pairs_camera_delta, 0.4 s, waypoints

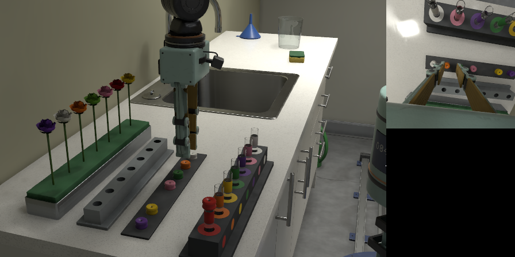R -16 36 1201, 1 93 36, -31 35 -88, 40. Base. Camera 562, 0 -93 -38

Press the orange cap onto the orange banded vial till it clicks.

position x=-2 y=+8 z=+20 rotation rx=+0.9 ry=+0.0 rz=+0.1 | base forward=+0 left=+0 turn_left=+0.0
